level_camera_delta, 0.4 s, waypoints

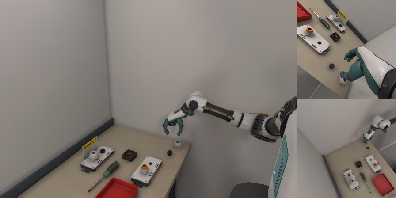R 135 562 945, 0 100 0, -96 0 27, 43, tips 15 18 124, 24 75 125, 6 76 125, -9 40 66, -21 39 60. Base. Camera 693, 0 37 93, 100 -1 0

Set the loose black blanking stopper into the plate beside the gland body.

R488565480t500500500m500499500r500500500l499500500 B500500500
